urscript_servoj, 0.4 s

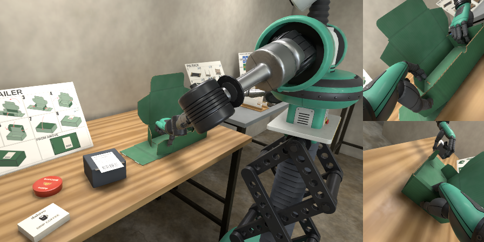R joints 33 24 -33 71 -105 75 103, 479 -113 808, 2 7 -100, -1 100 7, 2, tips 18 58 121, 21 76 125, 4 75 125, -13 74 121, -27 74 109. L joints 39 68 -78 111 -28 -14 93, 457 178 855, 36 -24 -90, -77 48 -43, 51, tips 14 -13 124, 24 -79 125, 7 -79 125, -10 -40 66, -21 -39 60. Torso joints 332. Base. Camera -142 920 1308, 54 -76 -36, -80 -60 6
servoj([0.5714, 0.4229, -0.5760, 1.2466, -1.8406, 1.3159, 1.7940]) # right
rq_move(249) # right
set_thumb([0.018, 0.058, 0.121]) # right
set_index([0.021, 0.076, 0.125]) # right
set_middle([0.004, 0.075, 0.125]) # right
set_ring([-0.013, 0.074, 0.121]) # right
set_little([-0.027, 0.074, 0.109]) # right
servoj([0.6872, 1.1941, -1.3544, 1.9289, -0.4891, -0.2416, 1.6194]) # left
rq_move(118) # left
set_thumb([0.014, -0.013, 0.124]) # left
set_index([0.024, -0.079, 0.125]) # left
set_middle([0.007, -0.079, 0.125]) # left
set_ring([-0.010, -0.040, 0.066]) # left
set_little([-0.021, -0.039, 0.060]) # left
set_torso([0.332])
set_base([0.000, 0.000, 0.0000])

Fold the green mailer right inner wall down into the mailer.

servoj([0.5725, 0.4142, -0.5838, 1.2158, -1.8511, 1.3057, 1.7853]) # right
rq_move(255) # right
set_thumb([0.021, 0.090, 0.099]) # right
set_index([0.021, 0.055, 0.120]) # right
set_middle([0.004, 0.065, 0.121]) # right
set_ring([-0.012, 0.069, 0.120]) # right
set_little([-0.027, 0.073, 0.109]) # right
servoj([0.9500, 1.0699, -1.5532, 1.7496, -0.4290, 0.0850, 1.5112]) # left
rq_move(125) # left
set_thumb([0.016, -0.015, 0.125]) # left
set_middle([0.006, -0.080, 0.126]) # left
set_base([0.000, 0.000, 0.0001])
